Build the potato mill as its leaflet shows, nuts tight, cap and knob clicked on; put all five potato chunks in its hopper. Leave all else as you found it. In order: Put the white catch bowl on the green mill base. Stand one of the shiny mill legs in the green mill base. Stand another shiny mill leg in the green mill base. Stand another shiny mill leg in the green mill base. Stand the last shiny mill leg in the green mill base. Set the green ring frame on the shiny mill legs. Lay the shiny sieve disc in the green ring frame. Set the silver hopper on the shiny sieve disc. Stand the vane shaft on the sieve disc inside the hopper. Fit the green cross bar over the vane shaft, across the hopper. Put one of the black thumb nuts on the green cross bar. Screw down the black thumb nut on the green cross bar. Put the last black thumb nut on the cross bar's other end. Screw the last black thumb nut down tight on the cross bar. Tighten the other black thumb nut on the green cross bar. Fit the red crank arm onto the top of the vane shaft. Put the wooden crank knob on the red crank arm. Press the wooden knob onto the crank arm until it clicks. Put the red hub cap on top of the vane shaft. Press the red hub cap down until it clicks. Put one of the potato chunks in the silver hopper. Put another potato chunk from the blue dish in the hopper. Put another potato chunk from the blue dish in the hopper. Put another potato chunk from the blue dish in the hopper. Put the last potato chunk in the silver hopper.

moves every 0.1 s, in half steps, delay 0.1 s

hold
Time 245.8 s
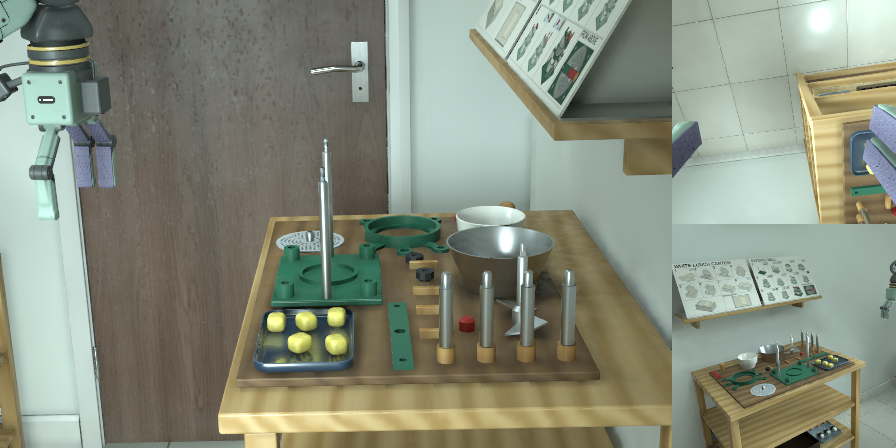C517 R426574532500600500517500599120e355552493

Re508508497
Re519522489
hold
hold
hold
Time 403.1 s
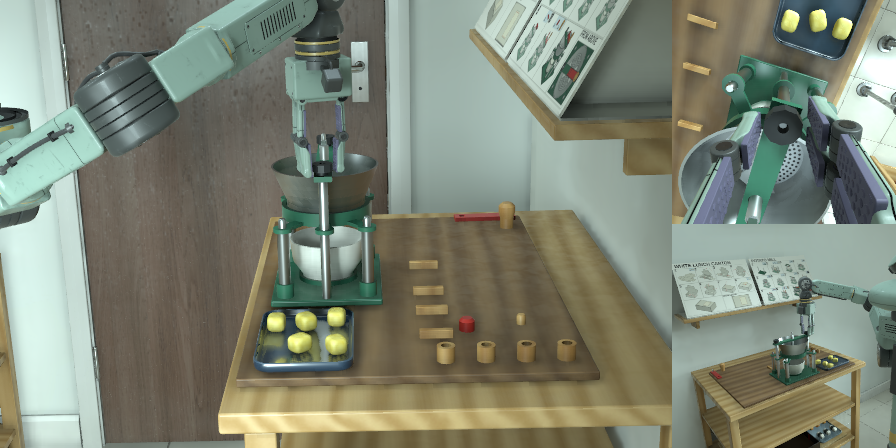C517 R492586624500600500407500463037e438553557

R502500500500390500500e508510503
R500500500498390500500
R500500500500392500500e498496500
R500502500500392500500
R500500500500392500500e496494500
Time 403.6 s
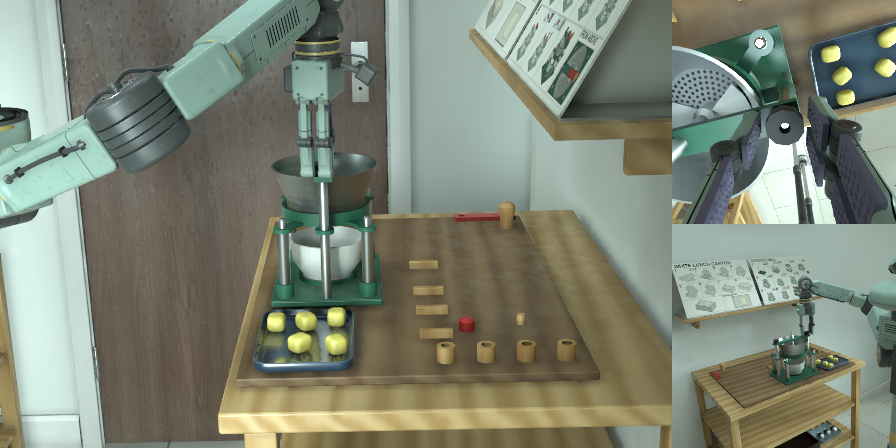C517 R492586624500600500482500402037e441557557

R500500502500388500500e498500500
R500498500500390500500e494490500
R500500500500390500500
R500500498500390500500e500502498
R500502500500388500500e500502498
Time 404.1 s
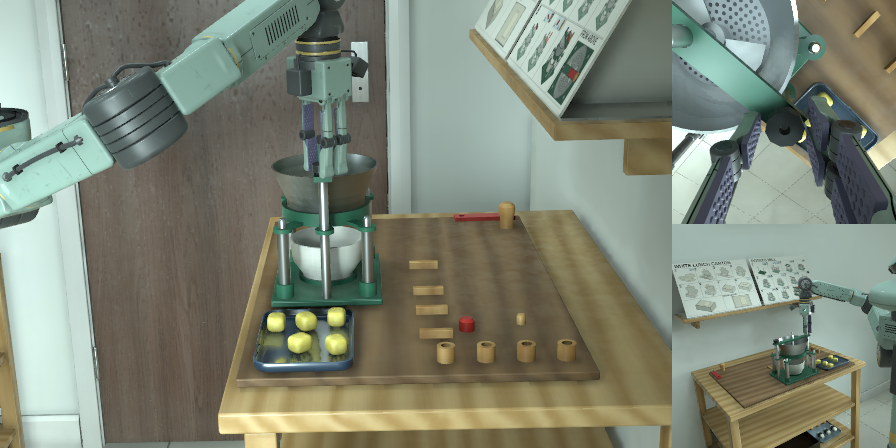C517 R492586624500600500572500431037e441557557

R500500500500390500500e496494500
R500500500500392500500e498498500
R500500500500390500500e498496500
R500500500500390500500e500500500
R500500500500388500500e504506500
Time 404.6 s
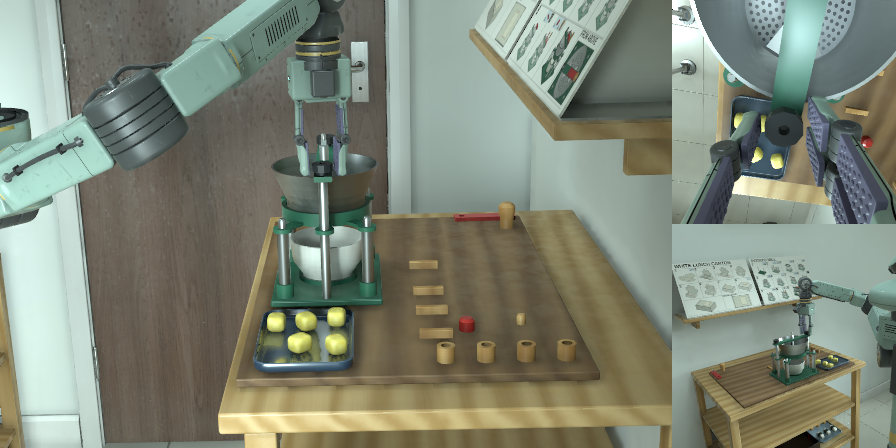C517 R493586624500600500597500525037e440556557

R500500500500388500500e500502500
R500500500500390500500e500500500
R500500500500392500500e498496500
R500500500500388500500
R500500500500390500500e500500500
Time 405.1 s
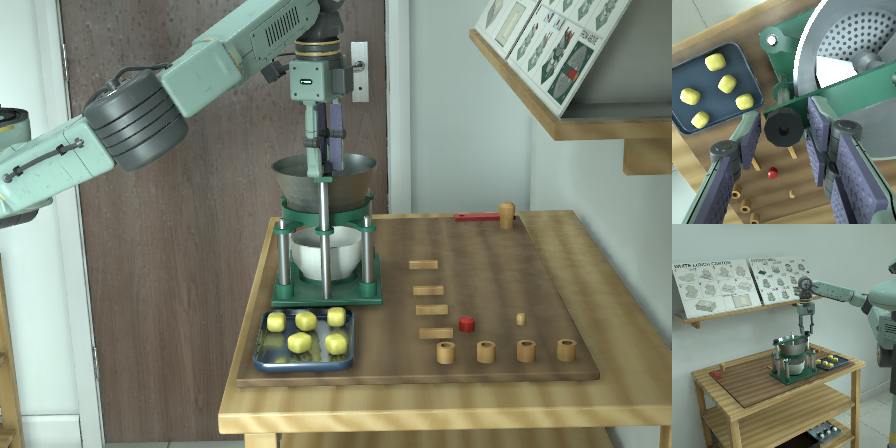C517 R492586624500600500530500595037e440557557

R500500500500390500500e502500502
R500498500500398500500
R500500500500436500500
hold
R500500500500496500500
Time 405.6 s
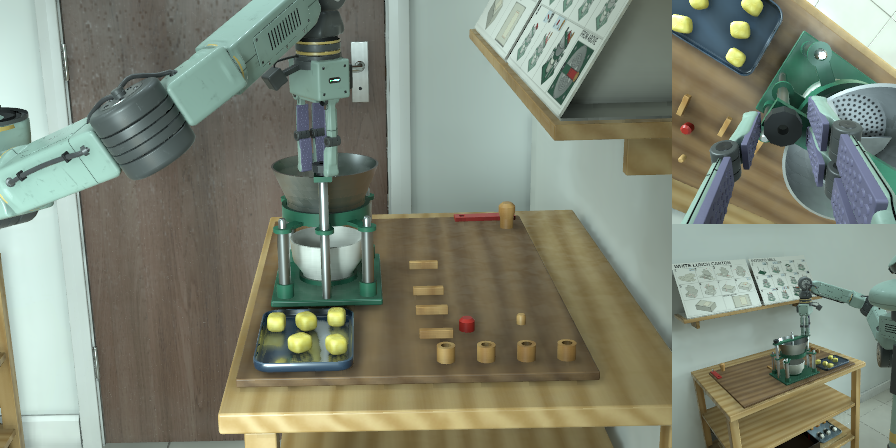C517 R493586624500600500446500584037e442560557

R500500502500500500463
hold
hold
hold
hold
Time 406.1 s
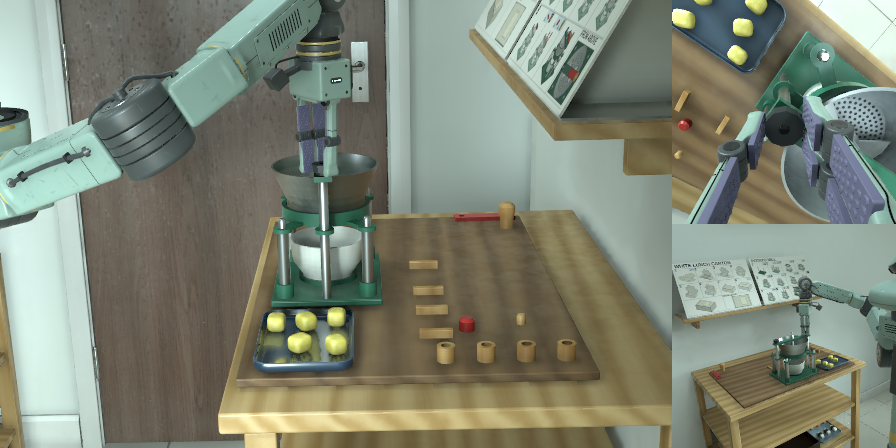C517 R493587624500600500444500583028e442560557

hold
R498500502500506500500
R498500502500544500500
R498500502500586500500
R498500502500606500500e478462499
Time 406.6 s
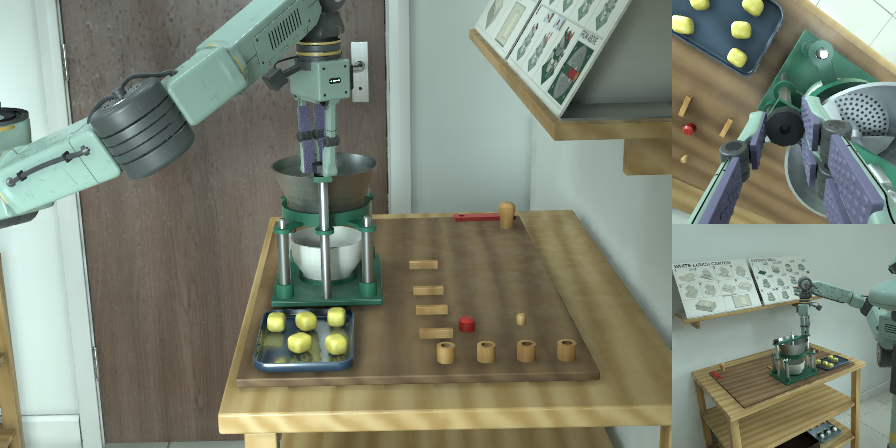C517 R493587624500600500456500590027e442559557

R498500502500610500500
R498500502500610500500
R498500502500610500500
R500500502500612500500e490480503
R500500502500610500500e496492502
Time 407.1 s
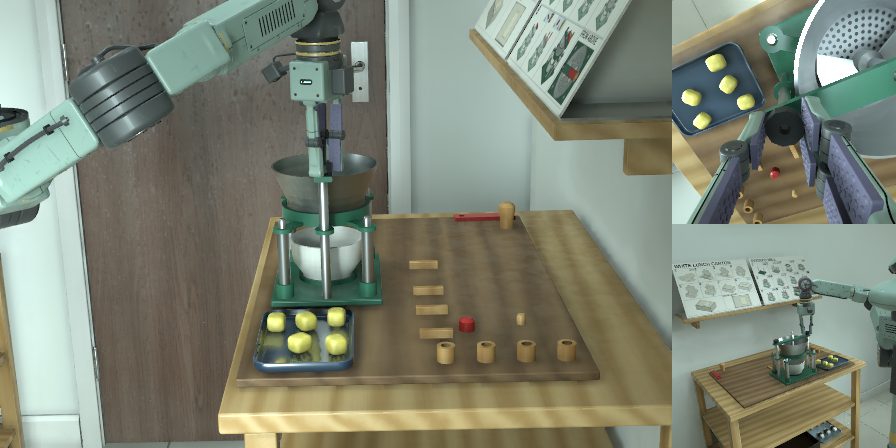C517 R493587624500600500558500581027e436549558

R500500502500612500500e502502500
R500500502500612500500e498498500
R500500502500612500500e500500500
R500500502500610500500e498496502
R502500502500610500500e500500500
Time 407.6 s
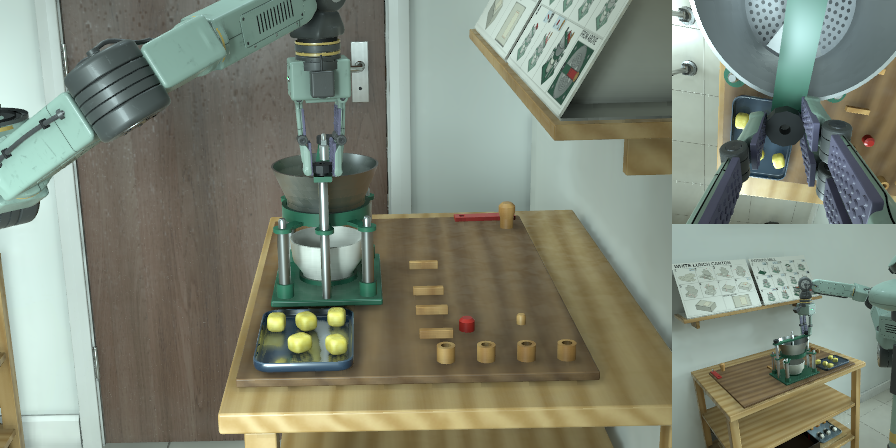C517 R492587624500600500600500504027e436548558

R502500502500608500500e502504498
R502500502500610500500e500500500
R502500500500612500500e500500500
R502500500500610500500e498498500
R500500500500610500500e502506498
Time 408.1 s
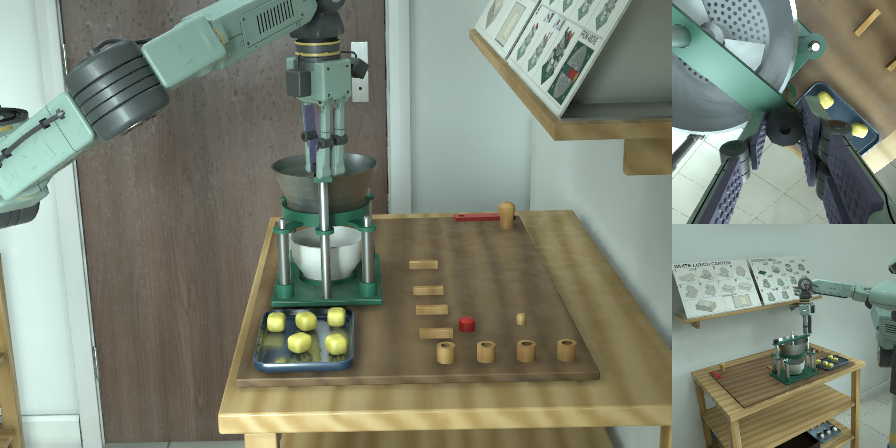C517 R492587624500600500556500417027e436548558

R500500500500610500500e498498500
R500500500500610500500e500500500
R500500500500612500500e498494502
R500500500500610500500e500500500
R500500500500610500500e500500500
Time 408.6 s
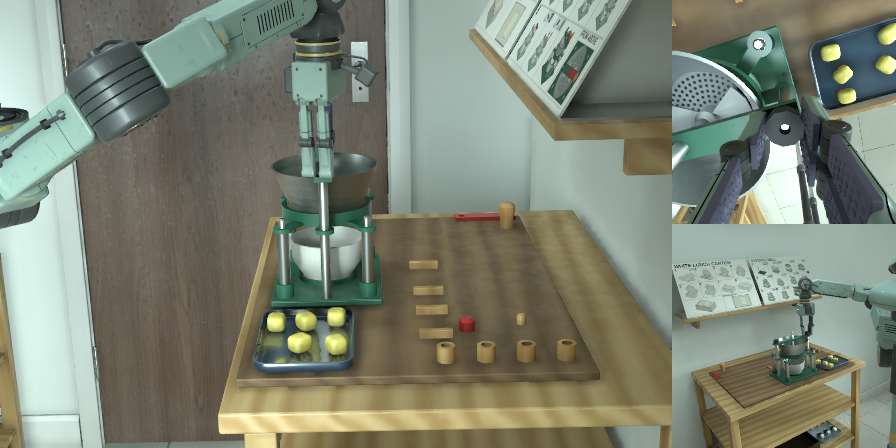C517 R493587624500600500460500409027e435548558

R500500500500610500500e502504500
R498500500500612500500e498498500
R498500500500610500500e500500500
R498500500500610500500
R498500500500602500500e486474505
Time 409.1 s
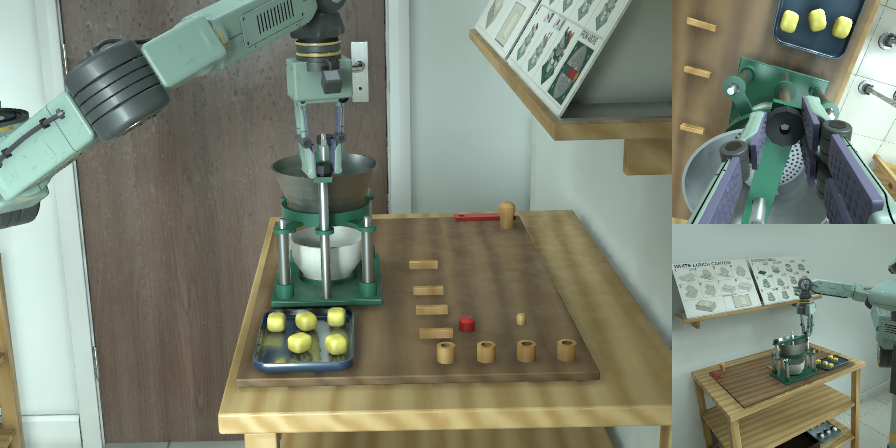C517 R493587624500600500401500486027e435548558

R498500500500566500500
R498500500500526500500
hold
hold
R498500500500500500510
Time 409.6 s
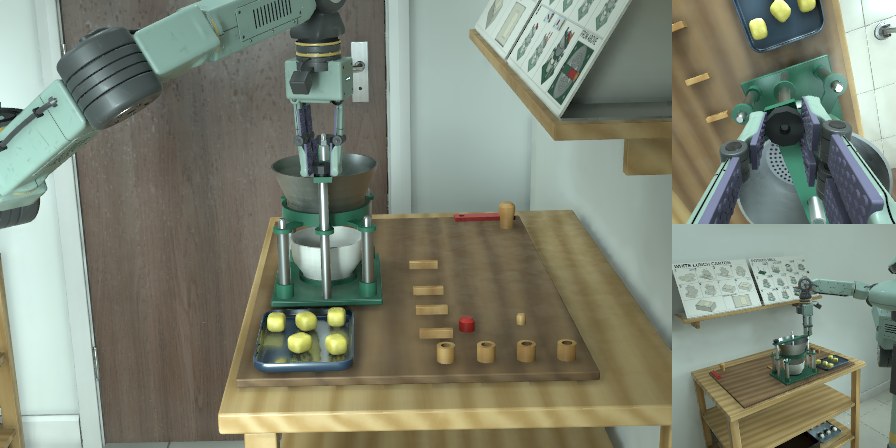C517 R493587624500600500406500534027e433545558

hold
hold
R500500500
R500500500500492500500
R500500500500452500500
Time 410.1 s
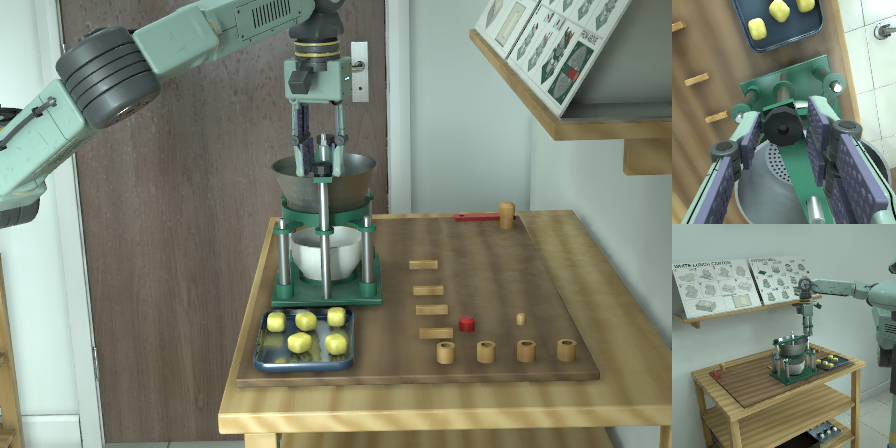C517 R492587624500600500406500534037e433544558

R500500500500410500500
R500502500500390500500
R500500500500386500500
R500500500498384500500e526542500
R500500500498386500500
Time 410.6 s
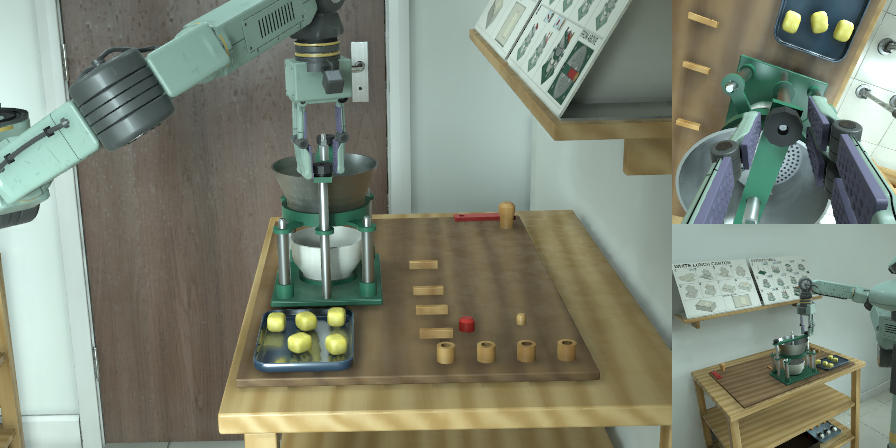C517 R492587624500600500408500461037e437552557

R500502500500386500500e514522501
R500500500500388500500e504508500
R500500500500384500500e500500500
R500500500500386500500e502500502
R500500500500388500500e498496500
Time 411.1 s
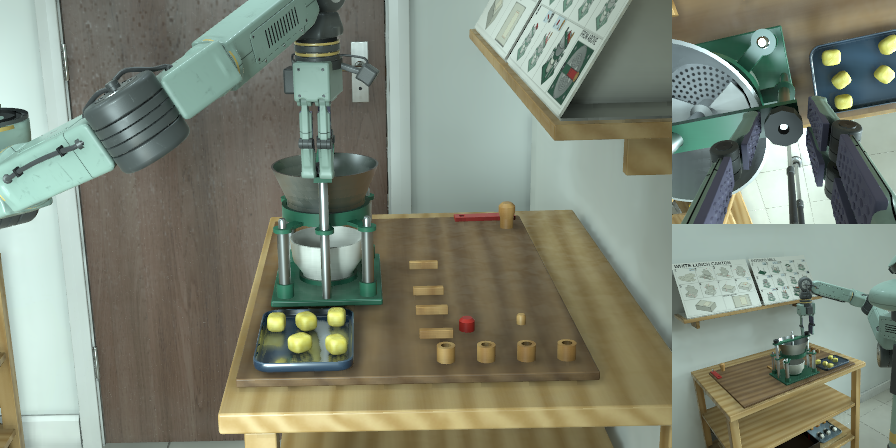C517 R492587624500600500488500401037e440557557

R500500500500388500500e500500500
R500500500500386500500e498496500
R500500500500386500500e500500500
R500500500500384500500e498496500
R500500500500386500500e500500500
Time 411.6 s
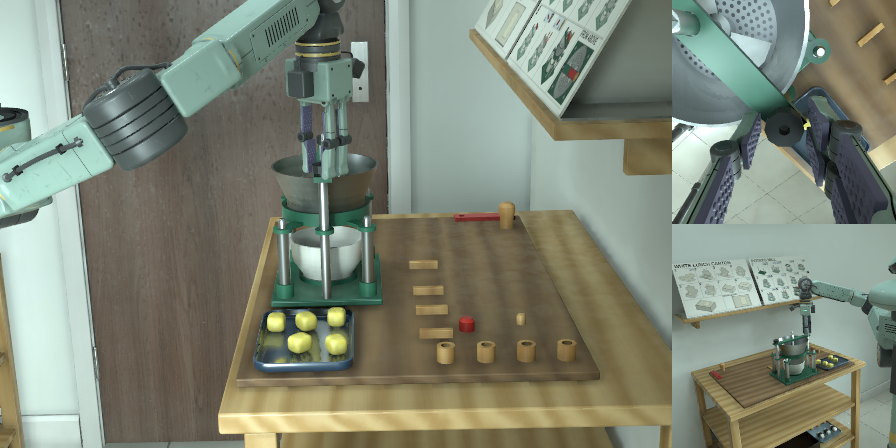C517 R492587624500600500580500440037e440557557

R500500500500388500500e498498500
R500500500500388500500e500502500
R500500500500384500500e504506500
R500500500500386500500e502502500
R500500500500384500500e502502500
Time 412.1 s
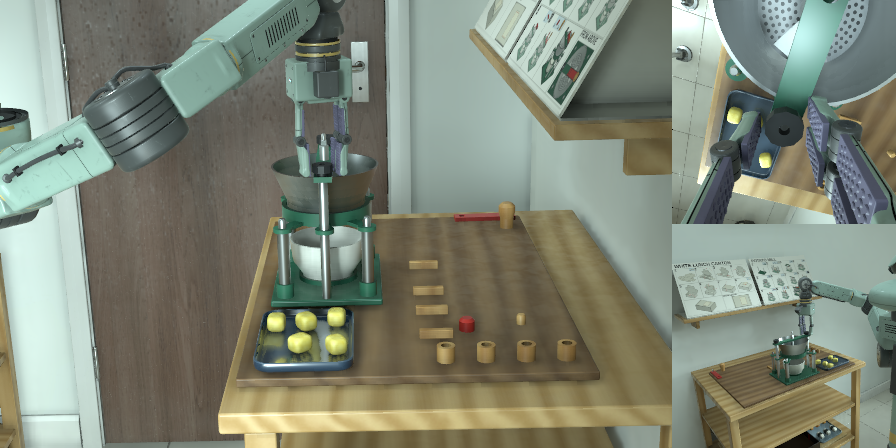C517 R492587624500600500592500538037e441557557

R500500500500388500500e498496500
R500500500500386500500e500498502
R500500500500394500500e498494502
R500500500500432500500
R500500500500474500500
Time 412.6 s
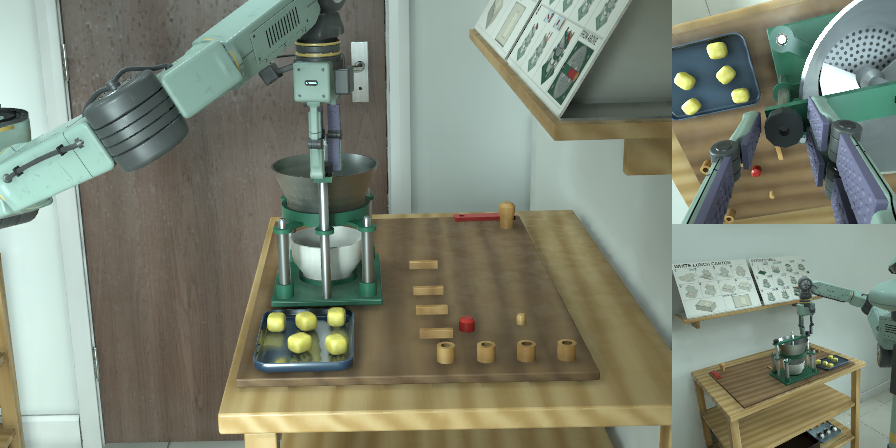C517 R492587624500600500515500599037e440557557

hold
R500500500500500500463
hold
hold
hold
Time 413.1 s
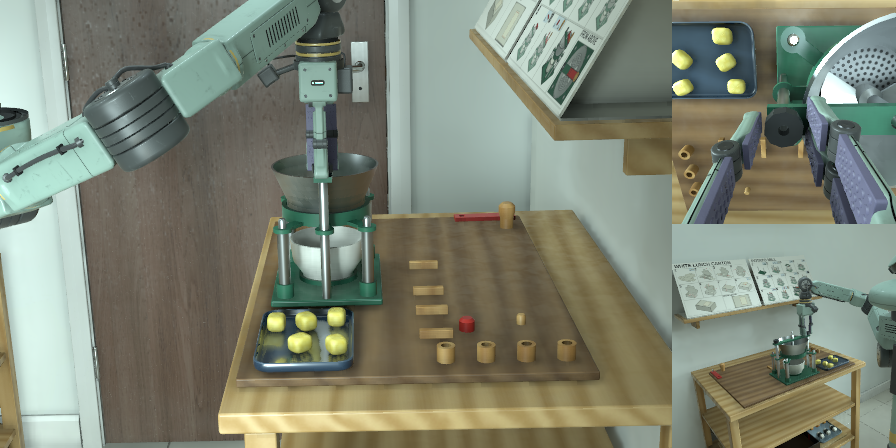C517 R492587624500600500503500600033e440557557

hold
hold
R500500500500508500500
R500500500500546500500
R500500500500588500500
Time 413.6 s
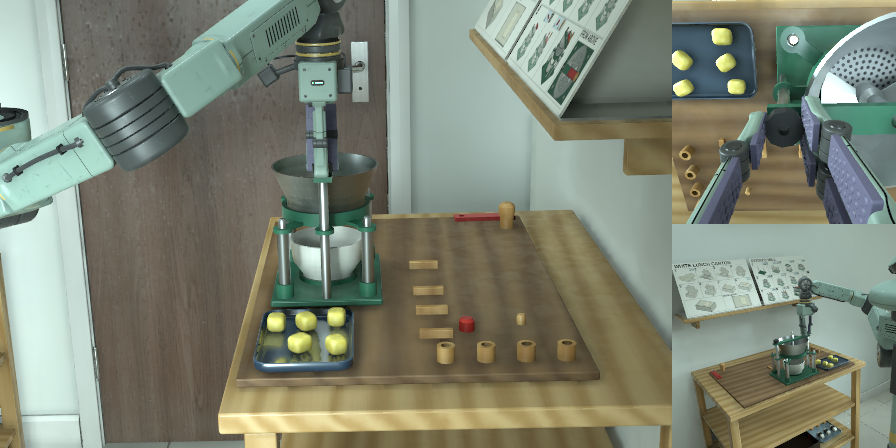C517 R492587624500600500505500600027e440557557

R500500500500610500500e476458502
R500500500500612500500
R500500500500614500500e490480503
R500500500500612500500
R500500500500614500500e502498502
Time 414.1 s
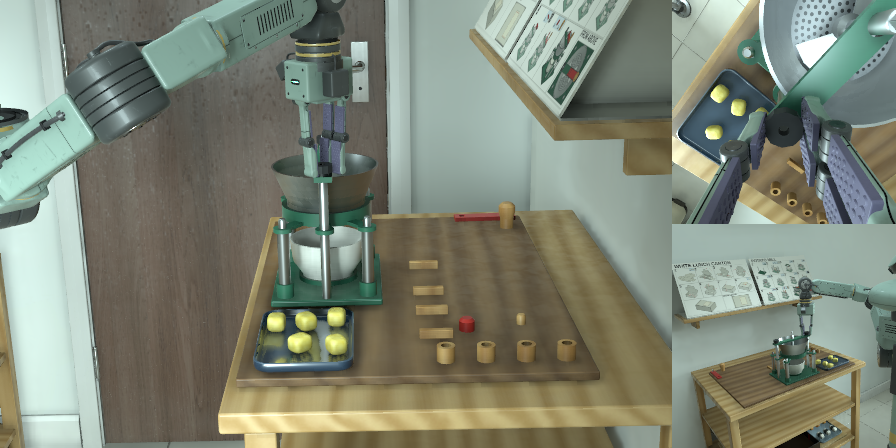C517 R492587624500600500583500556027e436549557

R500500500500616500500e502502500
R500500500500614500500e504504500
R500500500500614500500e498494502
R500500500500614500500e498496502
R500500500500614500500e502502500
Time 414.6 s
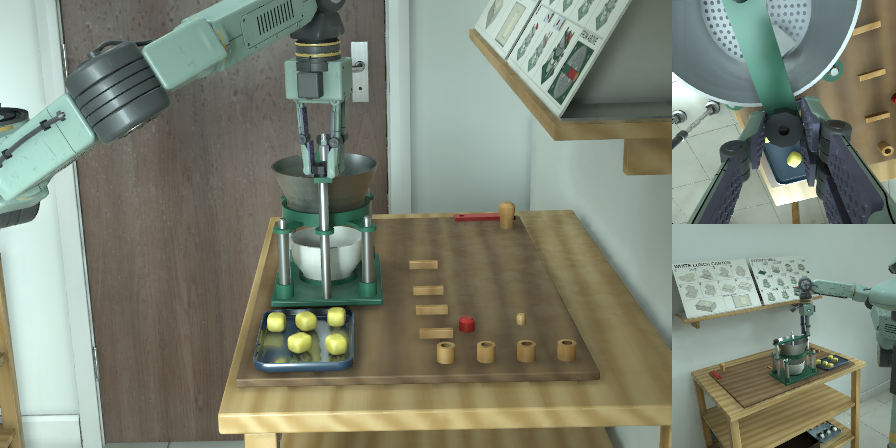C517 R493587624500600500591500458027e435548557

R500500500500616500500e502502500
R498500500500618500500e504504500
R498500500500616500500e498494502
R500500502500618500500e500498502
R500498500500616500500e500498502
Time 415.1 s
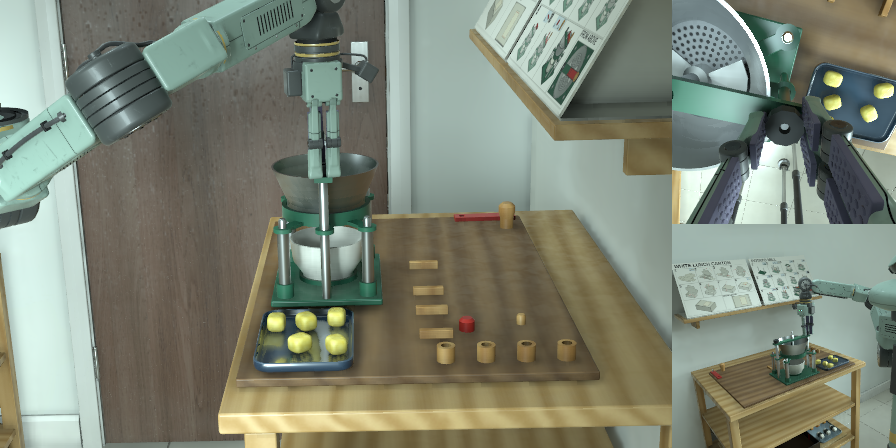C517 R492587624500600500511500401028e436548557

R500498500500618500500e502502500
R496498502500616500500e498496500
R498498502500608500500e500500500
R500498500502568500500
R498500500502528500500
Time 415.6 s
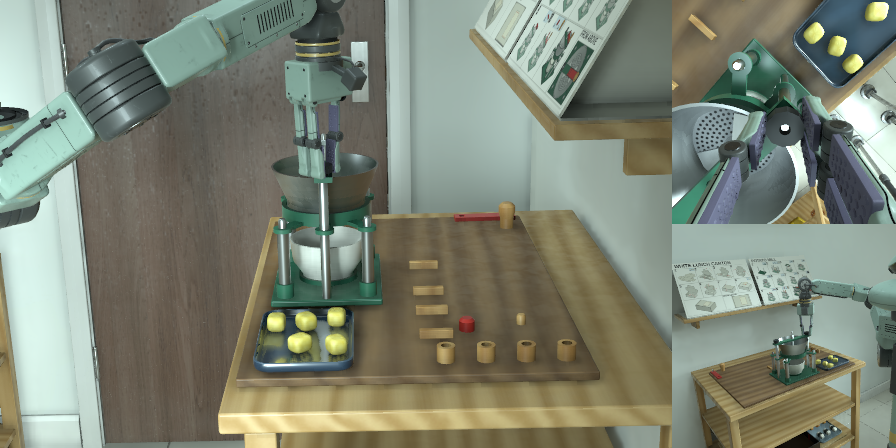C517 R493587624501600499421500439028e436548558

hold
hold
R498500502500534502500e496492504
R498500502500564502500e502504500
R498498504502552500500e506512498
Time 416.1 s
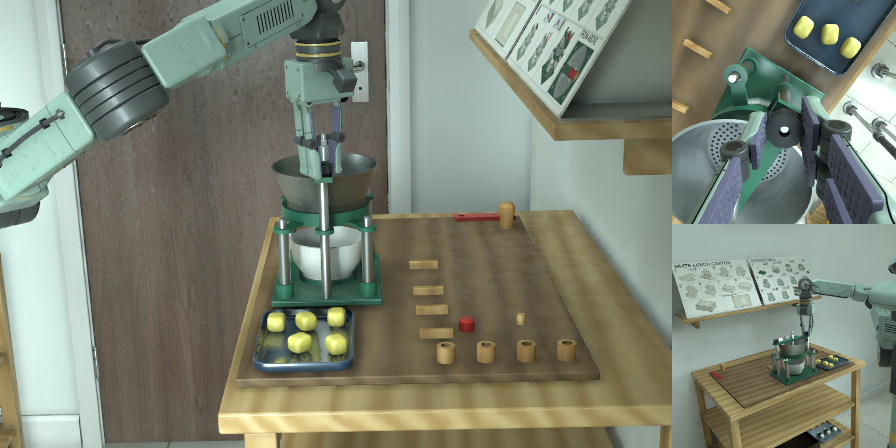C517 R493587624500600499410500456027e435548558

hold
R500498502500506500500
hold
hold
R498498500500500500510
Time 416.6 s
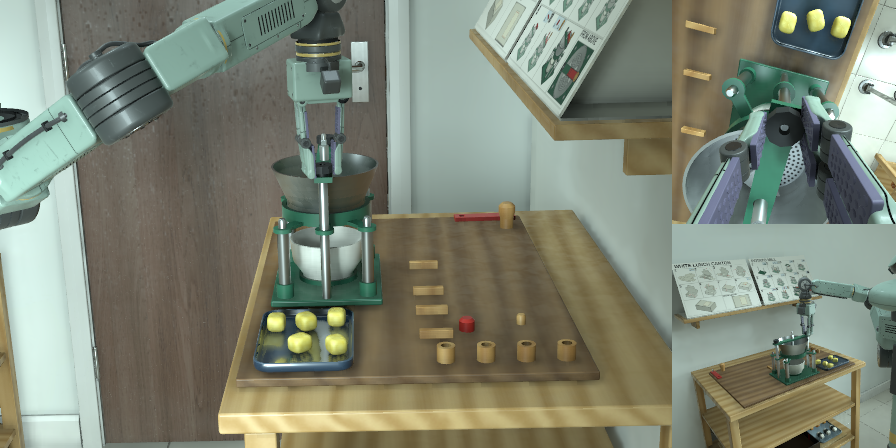C517 R493587624500600499403500478027e436549558

hold
hold
R500500500
R502498500
R502478502500498500500
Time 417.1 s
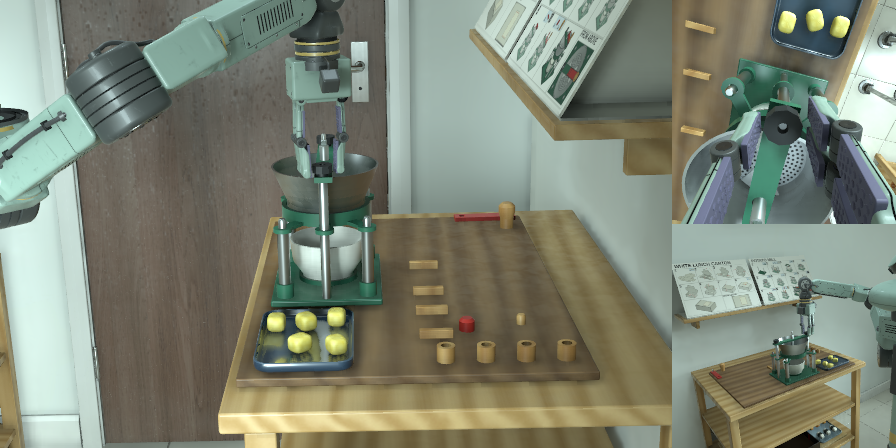C517 R492587624500600499403500478037e436549558

R500452506500490500500
R503432522500458498500
R505428540500426498500
R508440555498406498500
R508462557498400498500
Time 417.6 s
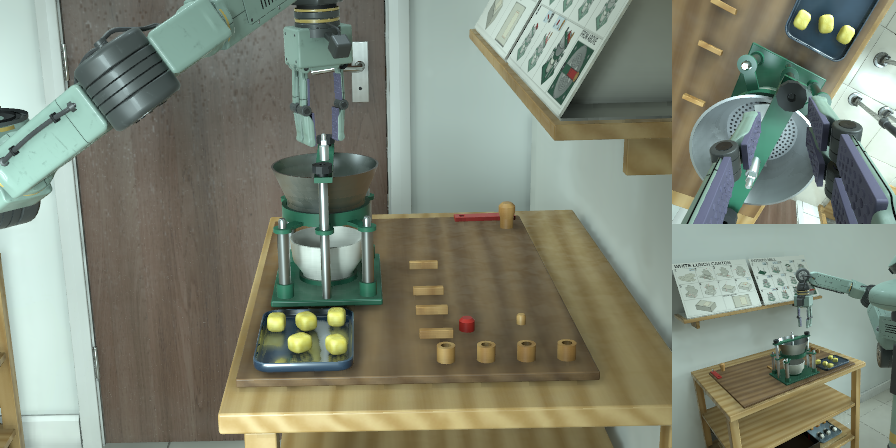C517 R493574629501600500413501450037e439545564

R506482557498396500500e545520549
R506496557498396500500
R506506557498396500500
R504506556498396500500e525512544
R505504554500394500500e519504541
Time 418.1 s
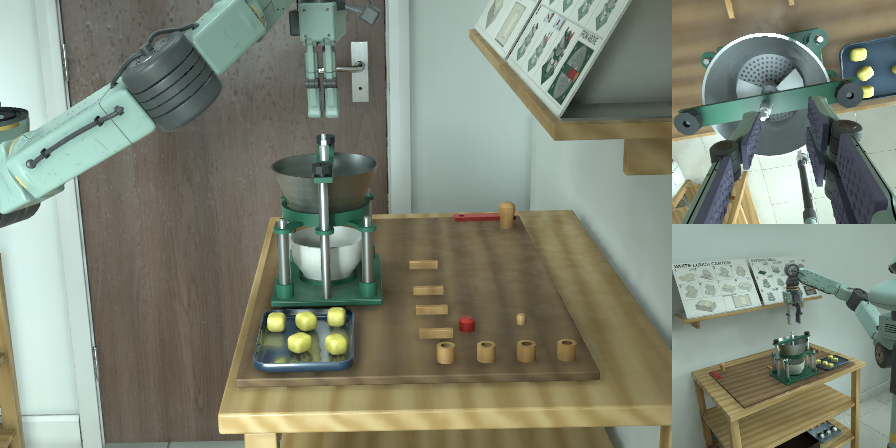C517 R495569644502600500489500401037e449549577

R505504548500398500500e516502537
R503506544500396500500e516506535
R501510542498394500500e514508533
R502510536498396498500e512508527
R500510532500396500500e511510523
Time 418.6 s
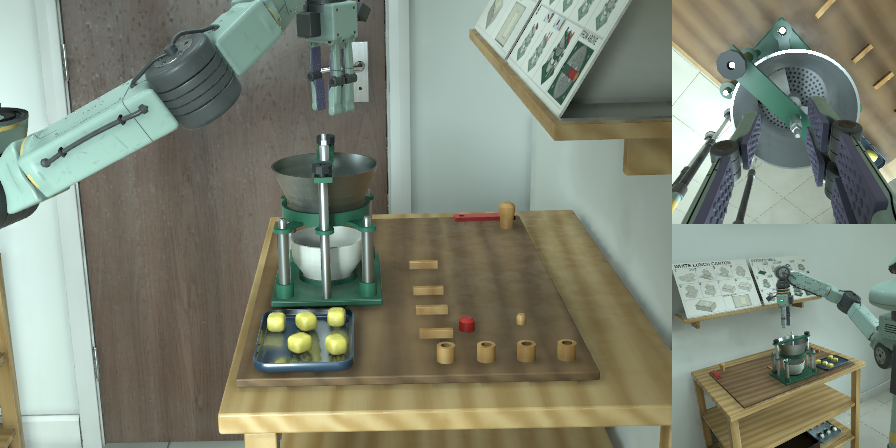C517 R496570657501600500575499434037e454551588

R498512528500398500500e511512519
R496514526500394500500e511514517
R497514522500394500500e509514513
R497516520500396500500e505508510
R497516518500394500500e500496506
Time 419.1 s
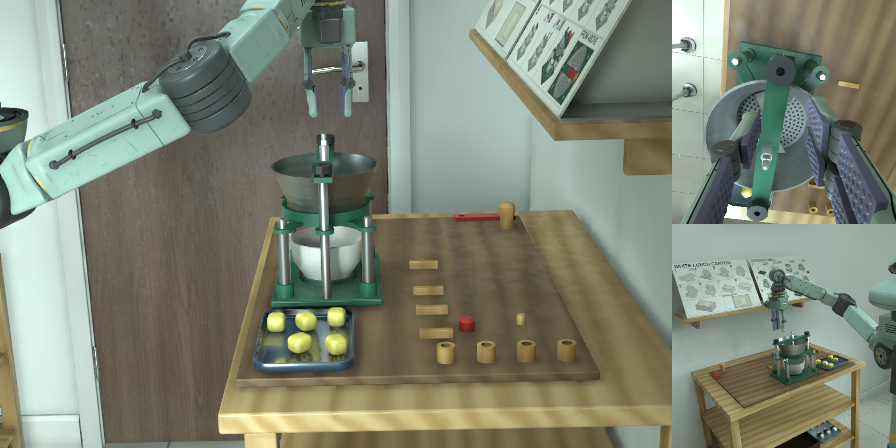C517 R495574664501600501597499524037e457554593

R495514518498396500500e501500508
R495514520500394500500e500496506
R495516520500394500500e503500510
R497514516500400500500
R497516516500408500500e505510508
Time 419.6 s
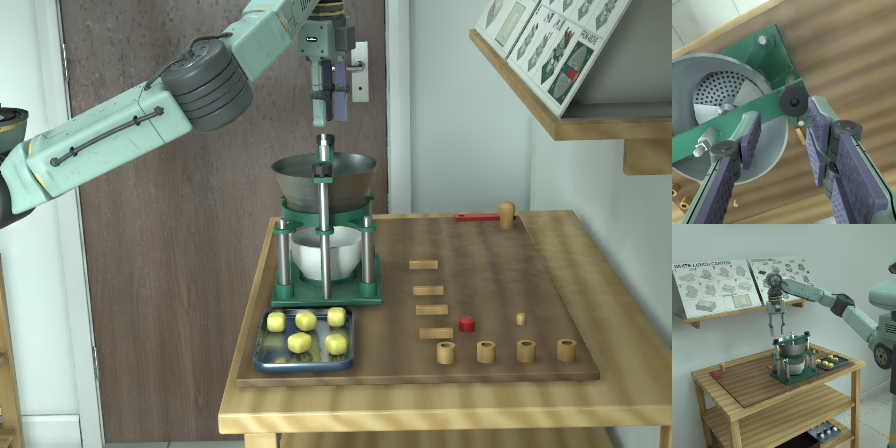C517 R494578669500600500535500594037e457554595

R499520512498430500500e500498504
R497526508498452500500e500502498
R498532504500476500500e505512492
R500534502
R502520500
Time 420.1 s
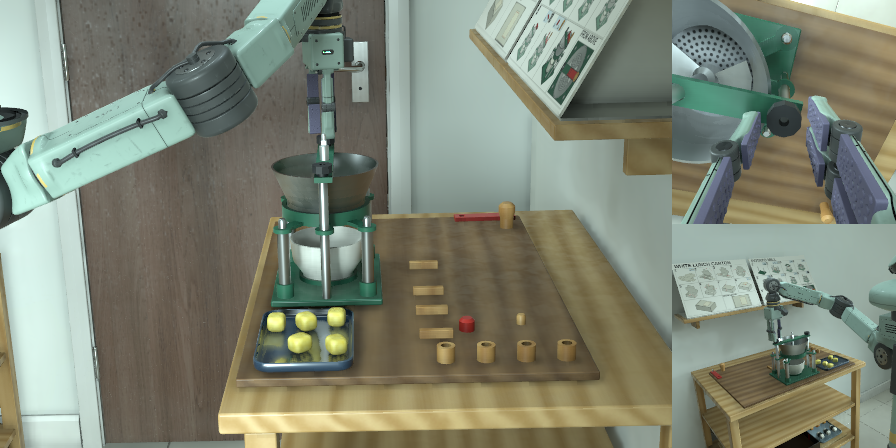C517 R493584672500600500479500598037e458556596

R500508498
hold
hold
R500500500500500500463
hold
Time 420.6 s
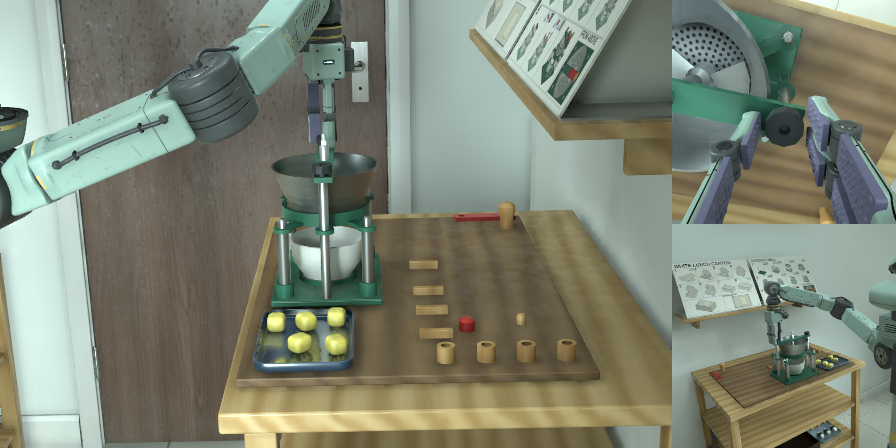C517 R494587672500600500479500598037e459557595

hold
hold
hold
hold
R500500500500508500500
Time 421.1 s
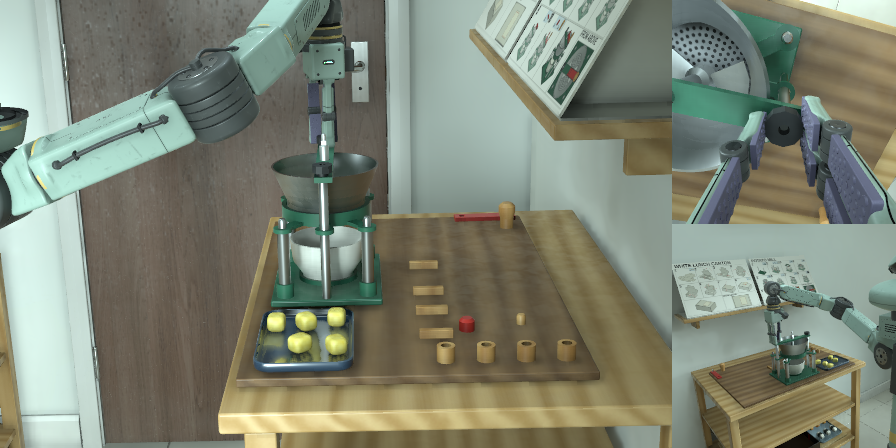C517 R494587672500600500479500598027e459557595

R500500500500546500500
R500500500500590500500
R500500500500610500500
R500500500500612500500
R500500500500614500500
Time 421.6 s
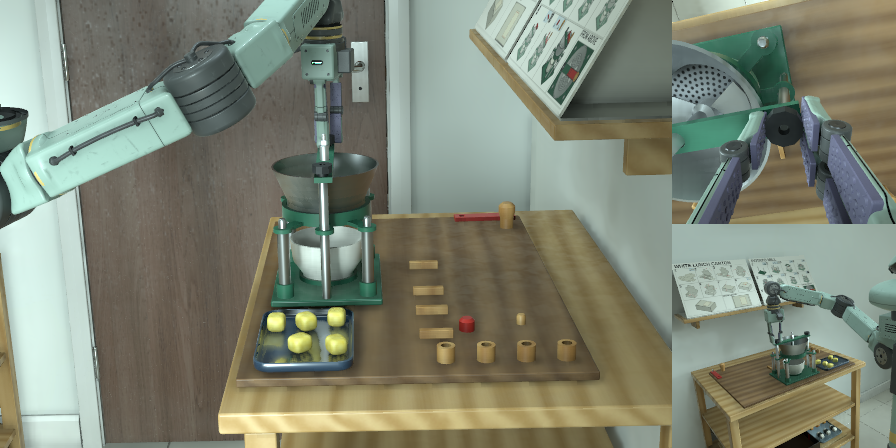C517 R494587672500600500532500595027e457554594

R500500500500614500500
R500500500500616500500
R500500500500614500500e490484499
R500498502500618500500e496492502
R500498502500618500500e502502502
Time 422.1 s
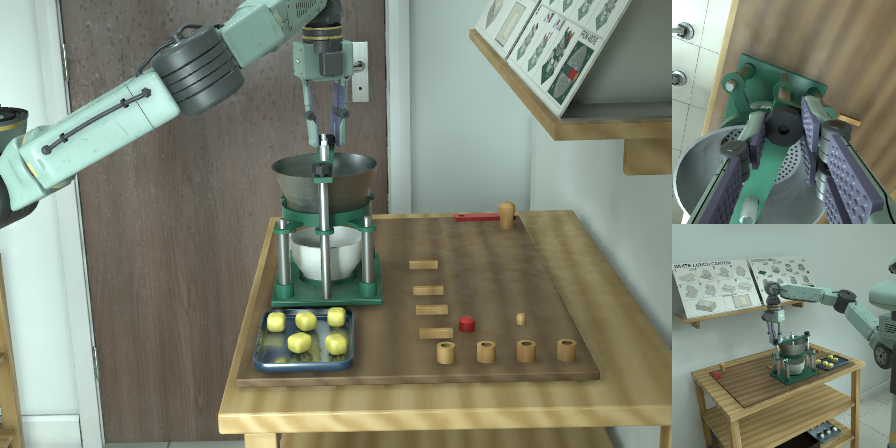C517 R493587672500600500597500523027e454549594

R500498502500618500500e502502500
R500498500500618500500
R502498500500618500500e498498500
R502498500500618498500
R502500500500616500500e502504500
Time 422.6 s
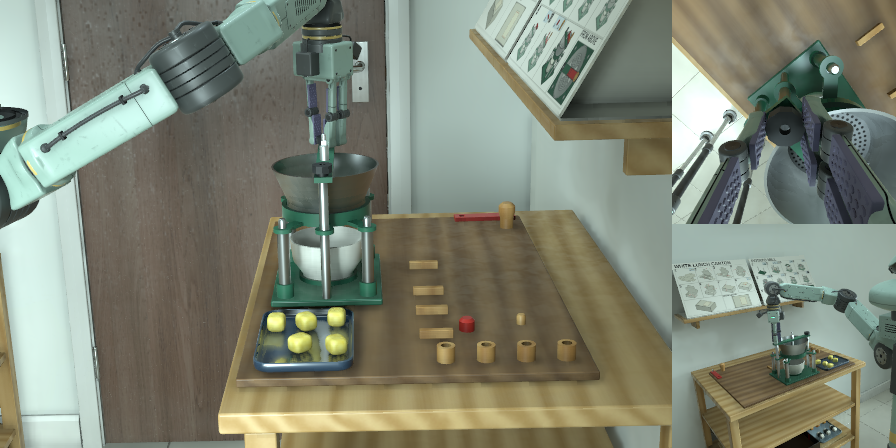C517 R493587672500600500569500428028e454548594

R498500498500616500500e502502498
R498500500500616500500e504508500
R502500500500616500500e500500500
R500500500500614500500e500502500
R498500500500606500500e500502500
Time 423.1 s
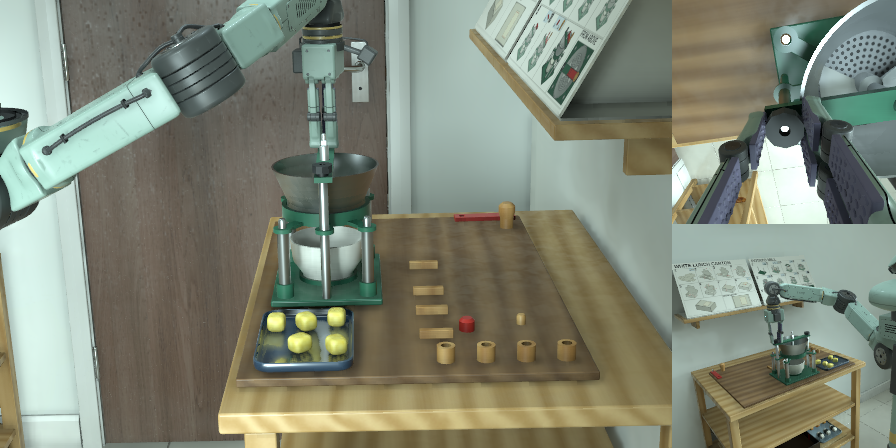C517 R494587672500600500472500404027e454549594

R500500502500572500500
hold
hold
hold
R500498500500536500500
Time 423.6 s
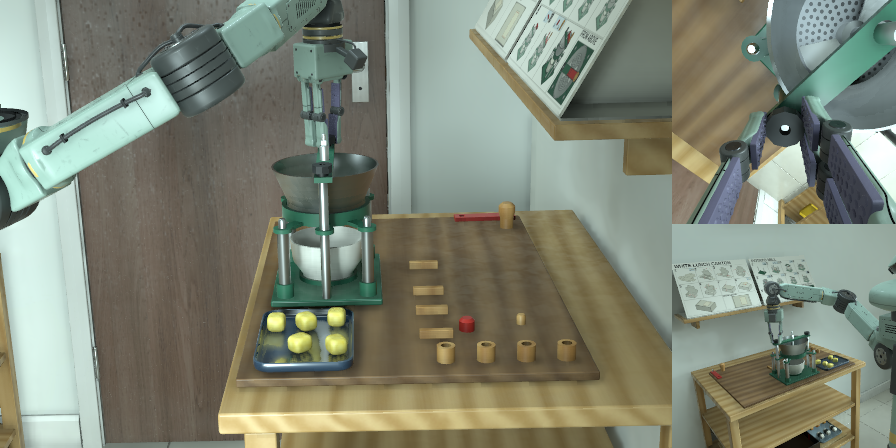C517 R494587672500600500429500430027e454549594

R500498500500566500500e504506498
R498498500500550500500
R498498502500520500500
hold
hold
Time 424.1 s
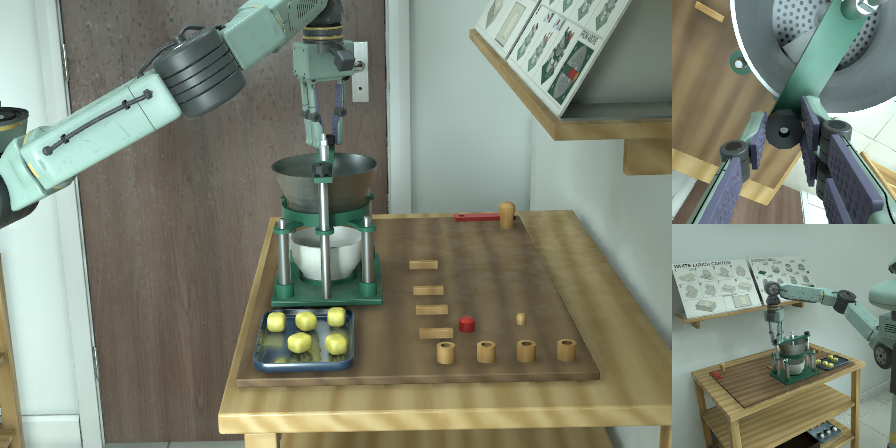C517 R494587672500600499411500455026e455549594

R500500504502502500510
hold
hold
R500500500500500500500
R500496500
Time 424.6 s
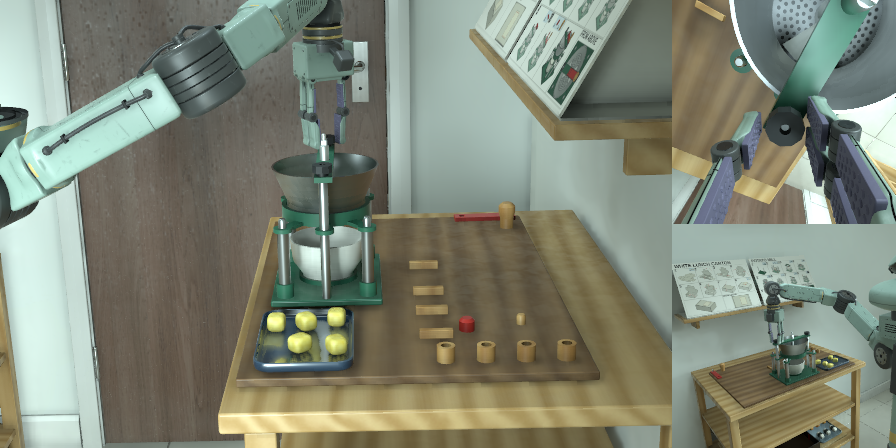C517 R494587672500600500410500456037e455549594

R500482500
R498466500500500500503
R498452500
R500446500
R500454500
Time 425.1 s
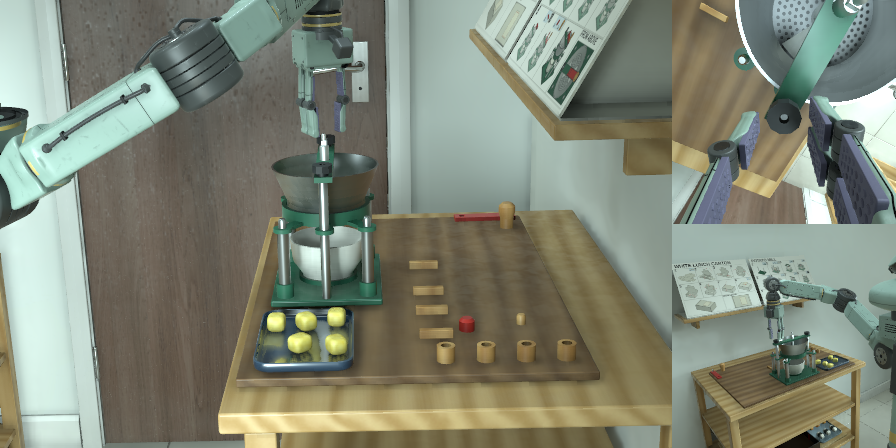C517 R493581672500600500410500456040e454546595

R500470500
R500484500e501500508
hold
hold
hold
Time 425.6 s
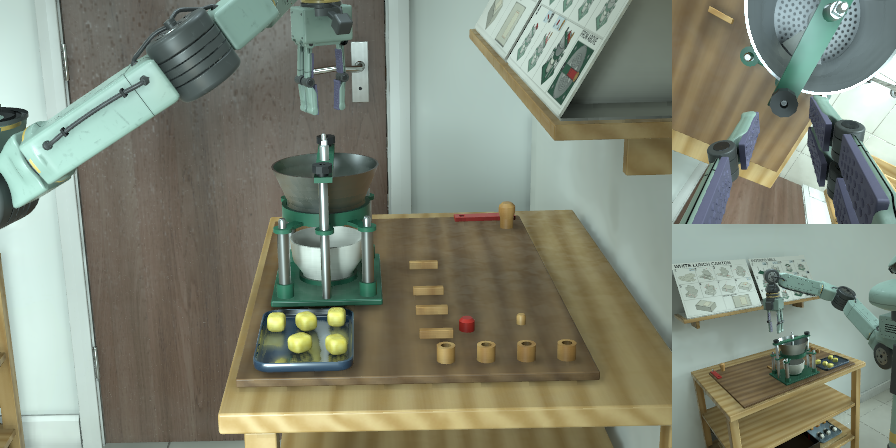C517 R493573672500600500410500456040e453544598

hold
B502503500
B505508500
B509514500
B513520500
B517526500
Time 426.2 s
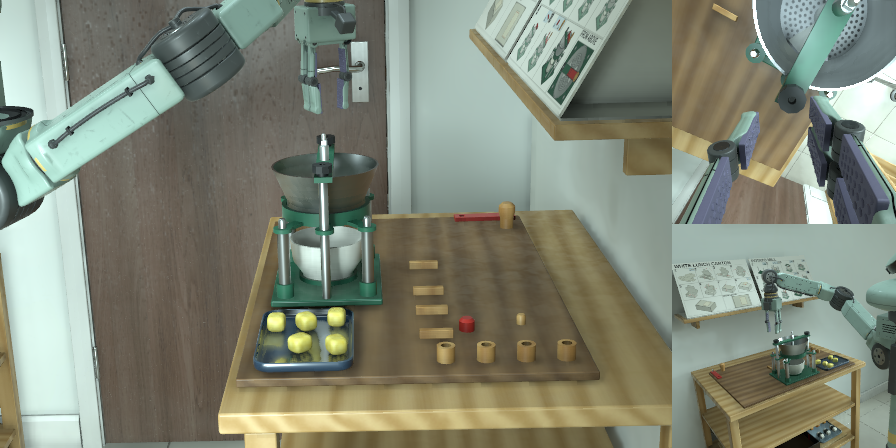C517 R495573675500600500410500456040e455544601

B520531500
B523534501
B524537501
B526539500
B527541500
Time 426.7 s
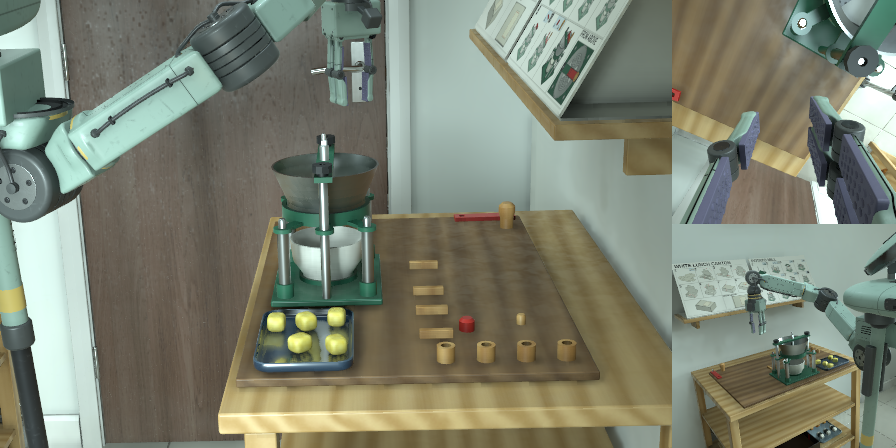C517 R507573692500600500410500456040e466544618

B528543501
B528543501
B526541500
B525539500
B524537500
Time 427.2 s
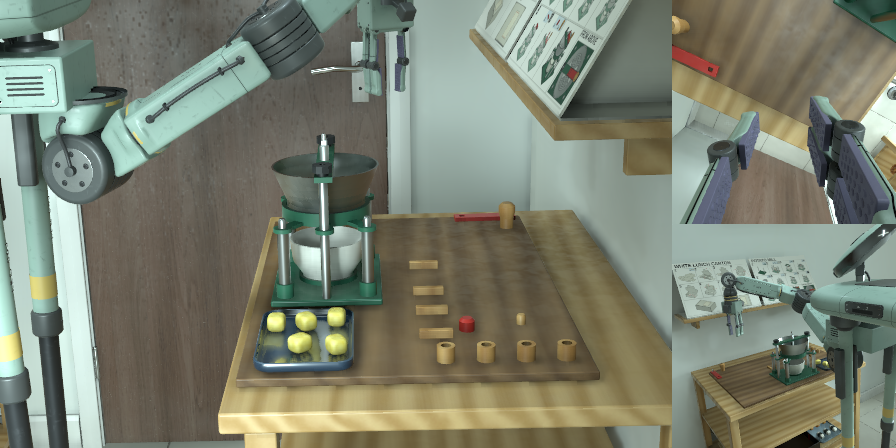C517 R521573714500600500410500456040e481544640

B522533501
B519529501
B516525500
B512519500
B509513500
